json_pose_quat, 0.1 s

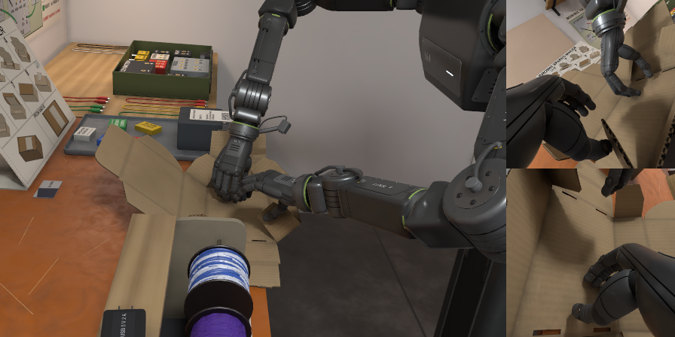R 465 -68 19, -8 -16 -98, 46 87 -18, 30, tips 13 18 105, 17 61 105, 4 61 105, -10 62 102, -23 63 92. L 435 67 63, 41 -34 -85, -65 54 -53, 43, tips 14 -12 104, 18 -67 105, 3 -68 105, -11 -68 102, -23 -70 92. Base. Camera 535 980 563, -8 -90 -42, -99 5 9
{"right": {"position": [0.465, -0.068, 0.019], "rotation": [0.022, -0.239, -0.967, 0.089], "gripper": 0.030, "thumb": [0.013, 0.018, 0.105], "index": [0.017, 0.061, 0.105], "middle": [0.004, 0.061, 0.105], "ring": [-0.010, 0.062, 0.102], "little": [-0.023, 0.063, 0.092]}, "left": {"position": [0.435, 0.067, 0.063], "rotation": [0.117, -0.409, 0.871, -0.247], "gripper": 0.043, "thumb": [0.014, -0.012, 0.104], "index": [0.018, -0.067, 0.105], "middle": [0.003, -0.068, 0.105], "ring": [-0.011, -0.068, 0.102], "little": [-0.023, -0.070, 0.092]}, "base": [0.000, 0.000, 0.000]}

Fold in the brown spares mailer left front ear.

{"right": {"position": [0.464, -0.069, 0.010], "rotation": [0.023, -0.239, -0.966, 0.099], "gripper": 0.040, "index": [0.018, 0.079, 0.105], "middle": [0.004, 0.061, 0.106]}, "left": {"position": [0.439, 0.109, 0.057], "rotation": [0.116, -0.409, 0.871, -0.248], "thumb": [0.014, -0.011, 0.105], "index": [0.018, -0.068, 0.105]}}
